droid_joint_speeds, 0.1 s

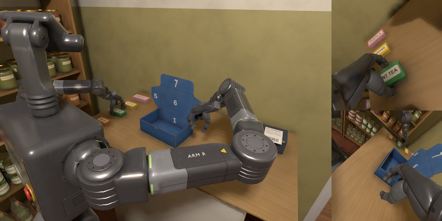R joints 96 43 -84 80 123 -80 -62, 503 -166 1004, 0 0 -100, -14 99 0, 32, tips 15 23 124, 24 70 125, 6 70 125, -10 41 66, -21 39 60. L joints 65 78 -69 111 54 -60 52, 478 397 887, 0 0 -100, -98 -18 0, 75, tips 15 -2 124, 24 -92 126, 6 -91 125, -10 -41 66, -21 -39 60. Torso joints 268. Base. Camera -101 -500 1469, 66 57 -49, 66 -75 1

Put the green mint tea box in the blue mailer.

[0.00, 0.00, 0.00, 0.00, 0.00, 0.00, 0.00, 0.67, 0.000, 0.000, 0.000, 0.000, 0.000, 0.000, 0.000, 0.000, 0.000, 0.000, 0.000, 0.000, 0.000, 0.000, 0.000, 0.00, 0.00, 0.00, 0.00, 0.00, 0.00, 0.00, 0.30, -0.005, -0.023, 0.000, 0.000, 0.011, 0.000, 0.000, 0.014, 0.000, 0.000, 0.000, 0.000, 0.000, 0.000, 0.000, 0.000, 0.000, 0.000, 0.00]
